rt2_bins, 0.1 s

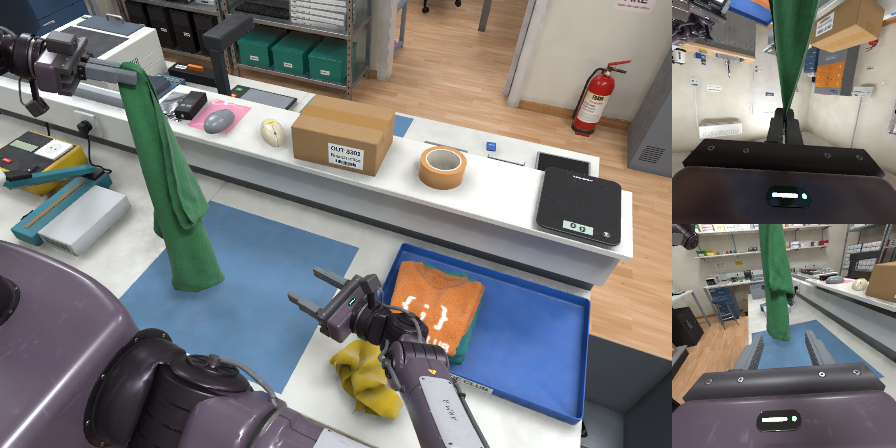R 405 -181 288, 26 96 -14, 97 -26 0, 60. L 470 157 604, 48 -83 -28, 87 50 0, 3. Base. Camera -42 -437 975, 64 28 -72, 40 -92 -1

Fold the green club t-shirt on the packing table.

0 128 128 128 128 128 128 116 128 128 128 128 128 128 243 128 128 128
